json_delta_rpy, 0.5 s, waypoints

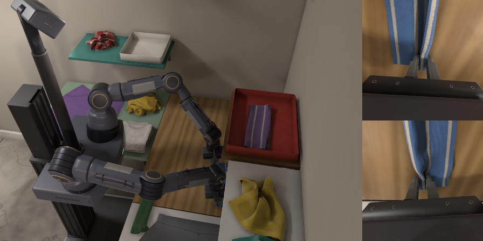R 650 -42 765, 10 2 -99, 98 16 11, 15. L 614 183 765, 11 2 -99, -99 -11 -11, 16. Base. Camera 647 -918 2154, -13 70 -70, 99 16 -2

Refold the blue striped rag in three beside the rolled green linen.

{"right": {"position": {"x": 3.2, "y": 0.2, "z": -2.0}, "rotation": {"roll": 0.0, "pitch": -0.2, "yaw": -0.1}, "grip": 0.09}, "left": {"position": {"x": 3.2, "y": 1.0, "z": -0.8}, "rotation": {"roll": -0.1, "pitch": -0.1, "yaw": 0.0}, "grip": 0.10}, "base": {"forward": 0.2, "left": 0.0, "turn_left": 0.0}}
